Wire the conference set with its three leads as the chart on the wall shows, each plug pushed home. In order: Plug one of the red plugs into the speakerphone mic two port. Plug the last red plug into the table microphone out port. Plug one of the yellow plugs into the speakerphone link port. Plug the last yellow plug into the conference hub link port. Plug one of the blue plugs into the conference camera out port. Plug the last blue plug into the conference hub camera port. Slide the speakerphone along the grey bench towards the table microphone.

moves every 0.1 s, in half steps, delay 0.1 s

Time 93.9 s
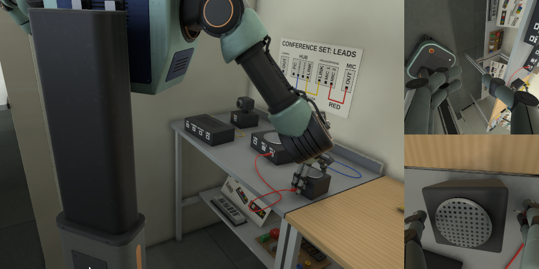C522 R600636486517598512420521443126t500422644i512581643m488579645e558563407 L402605549557581492579448533030t500524646i512477647m488477647e340490522

Rm500505497
Ri500494503
Ri500493503m500503498
Ri500492503m500502498
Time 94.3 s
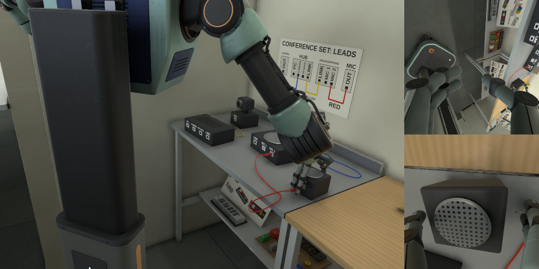C522 R599636486517598513420521444126t500422644i512582643m488581644e558563407 L402605549558581492579448533030t500524646i512477647m488477647e340490522

Ri500492503m500502499
Ri500493503m500502499
Ri500494503
Rm500502499
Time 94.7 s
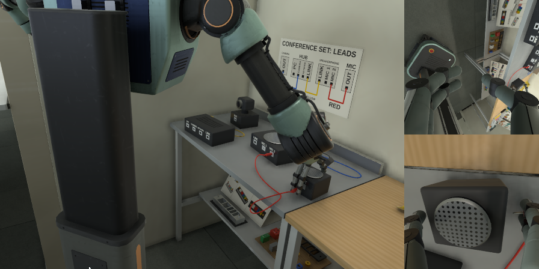C522 R599636486517598513420521444126t500422644i512578645m488579644e558563407 L402605549557581492579448533030t500524646i512477647m488477647e340490522

Ri500494502
hold
hold
Ri500497501m500502498
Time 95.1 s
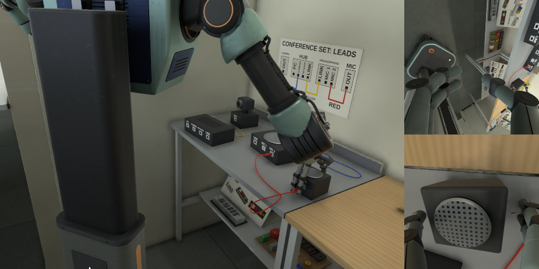C522 R599636486517598513420521444126t500422644i512575646m488578645e558563407 L402605549557581492579448533030t500524646i512477647m488477647e340490522

hold
Ri500502499m500499500
Ri500503499
Ri500505498m500497501
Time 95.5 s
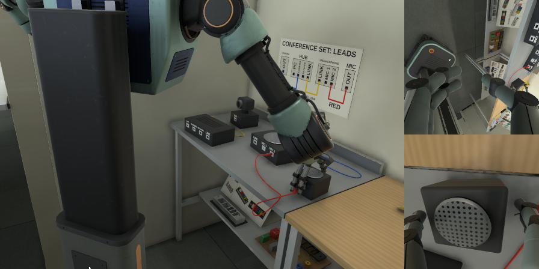C522 R599636486517598513420521444126t500422644i512571647m488581643e558563407 L402605549557581492579448533030t500524646i512477647m488477647e340490522

Ri500505498m500496502
Ri500506498
Ri500506497m500495503
Ri500507497
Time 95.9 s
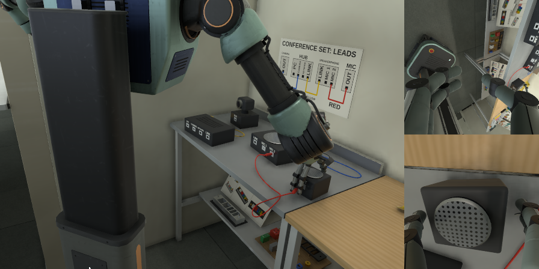C522 R599636486517598513420521444126t500422644i512573647m488581643e558563407 L402605549557581492579448533030t500524646i512477647m488477647e340490522

Rm500494503
Ri500507497m500494503
Rm500494503
Rm500494503
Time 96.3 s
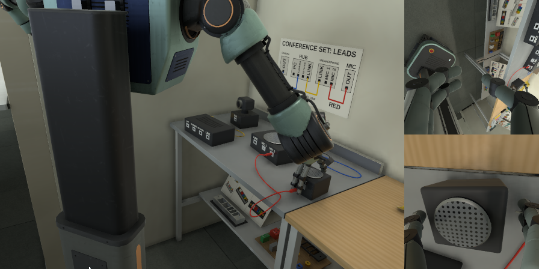C522 R599636486517598513420521444126t500422644i512576645m488579644e558563407 L402605549557581492579448533030t500524646i512477647m488477647e340490522

Ri500502499m500497501
Ri500498501m500502499
Ri500497501
hold
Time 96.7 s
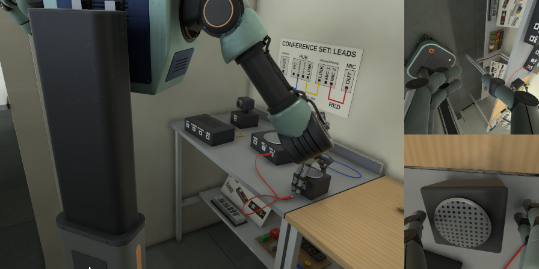C522 R599636486517598512420521443126t500422644i512580643m488574646e558563407 L402605549557581492579448533030t500524646i512477647m488477647e340490522

Ri500498501m500502499
hold
R498494496
R498486496
R498476496
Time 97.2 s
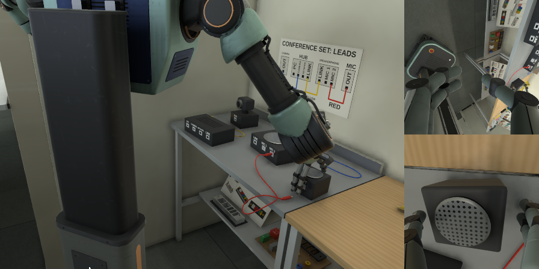C522 R599636486517598513420521444126t500422644i512577645m488577645e558562407 L402605549557581492579448533030t500524646i512477647m488477647e340490522

R496464497
R493460503
R482466524
R475476545
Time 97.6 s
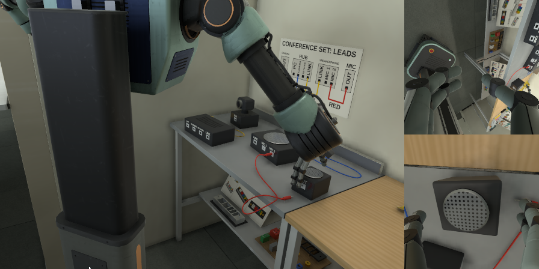C522 R598629486517598512420521443126t500422644i512577645m488577645e561559405 L402605549557581492579448533030t500524646i512477647m488477647e340490522

R471486560
R469494565
R468496568
R469496565
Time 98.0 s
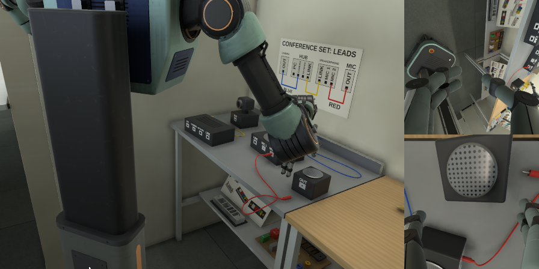C522 R592626500517598513420521443126t500422644i512577645m488577645e555567416 L402605549557581492579448533030t500524646i512477647m488477647e340490522

R467496566
R470500563
R476512553
R483524539
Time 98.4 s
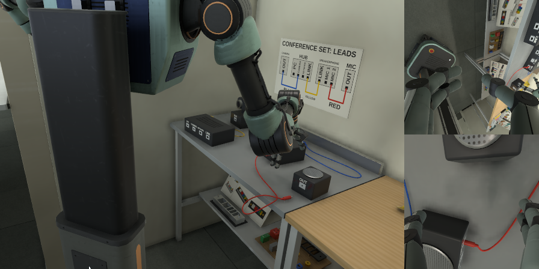C522 R585626514517598512420521443126t500422644i512577645m488577645e545573432 L402605549557581492579448533030t500524646i512477647m488477647e340490522

R494534520
R503538505
R507536501
R510528502
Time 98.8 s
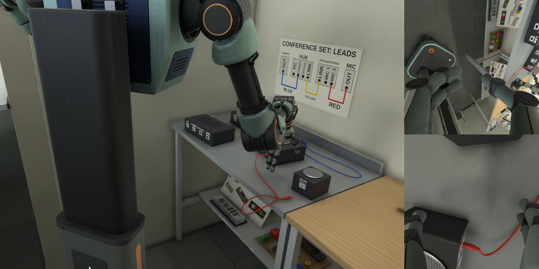C522 R584634519517598512420521443126t500422644i512577645m488577645e541574439 L401605549558581492579448533030t500524646i512477647m488477647e340490522

R511520506
R512516507
R511514506
R511514504
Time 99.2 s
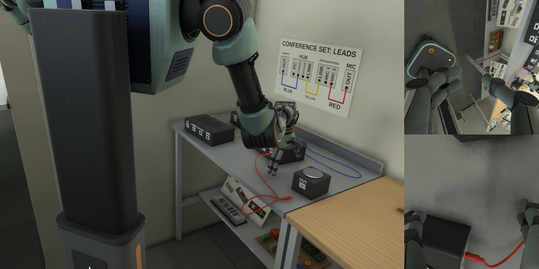C522 R586639520517598512420521443126t500422644i512577645m488577645e541573442 L401605549558581492579448533030t500524646i512477647m488477647e340490522

R508510503
R505506502
hold
hold
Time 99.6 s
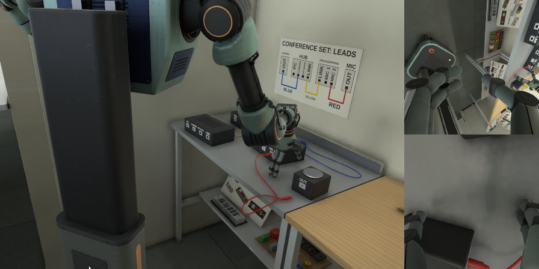C522 R588641521517598512420521443126t500422644i512577645m488577645e542573444 L402605549558581492579448533030t500524646i512477647m488477647e340490522

R501476497t500503502i500499501m500498501
R501450497t500505502i500498501m500497501
R502424499t500511504i500493503m500492503
R502408495500502500500t500503501i500497501m500498501
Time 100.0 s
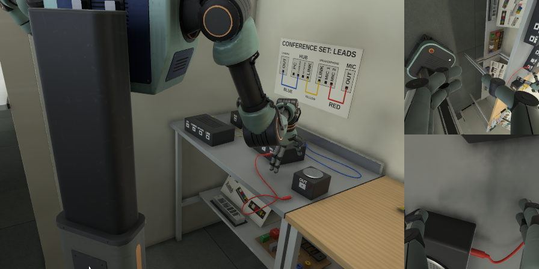C522 R588634521517598513420521443126t500425646i512576646m488575646e542572443 L402605549558581492579448533030t500524646i512477647m488477647e340490522

R503410479502518504500t500498499i500499500
R507428459505534506500
R510460442508552507500t500497499i500501500
R510494431510564511500
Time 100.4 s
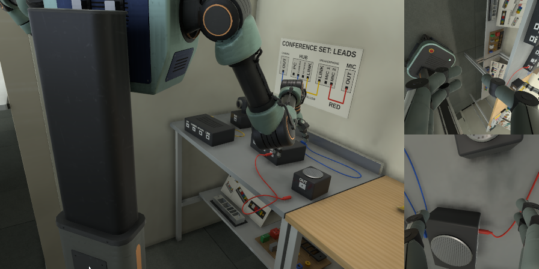C522 R589617516517598512411521459126t500426645i512573646m488573647e548571437 L401605550558581492579448533030t500524646i512477647m488477647e340490522

R506508429510568511500
R503508430510568511500
R494504432509570514500
R488502433507568514500
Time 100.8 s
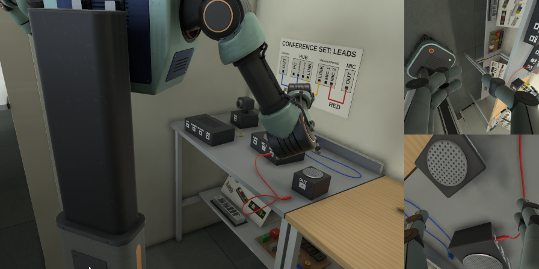C522 R590618501515598511401514509126t500425645i512574647m488574647e555568421 L402605549558581492579448533030t500524646i512477647m488477647e340490522

R483500435506566513500
R477500433504568514500
R472498436501566515500
R467496438499566516500
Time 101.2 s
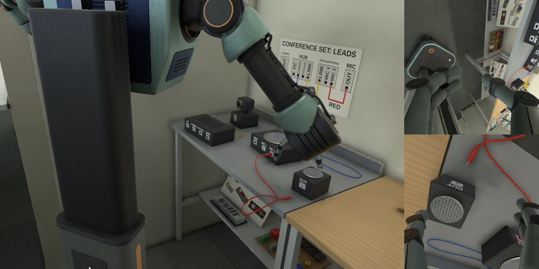C522 R586619487511599508417504556126t500425645i512574647m488574647e561560406 L402605549558581492579448533030t500524646i512477647m488477647e340490522

R460494439496566515500
R458494443493562514500
R464494453494550511500
R476496467494532507500
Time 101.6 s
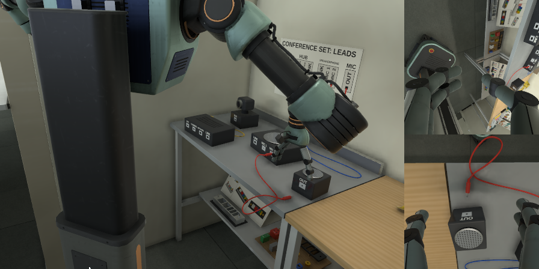C522 R577618475503600502451500587126t500425645i512574647m488574647e567549396 L402605549558581492579448533030t500524646i512477647m488477647e340490522

R488498484497516504500
R495498494
hold
hold
